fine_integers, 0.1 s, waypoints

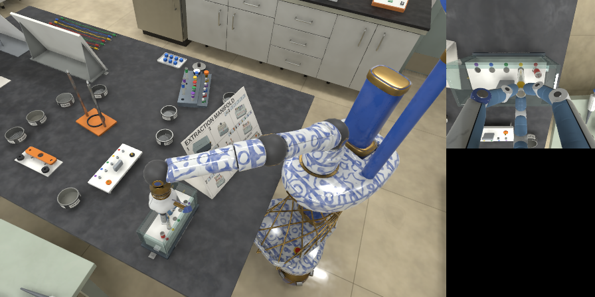R 681 -127 988, 1 -1 -100, 100 -1 1, 10, tips 0 -13 146, 12 7 146, -11 6 146. Base. Camera 815 341 1924, -38 -50 -78, -82 57 4
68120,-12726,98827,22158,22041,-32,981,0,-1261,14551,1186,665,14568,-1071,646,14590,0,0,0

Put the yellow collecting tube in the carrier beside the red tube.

68181,-12773,98027,22126,22066,-13,0,100,-311,14050,-162,-152,13763,31,30,13987,-59,-39,1
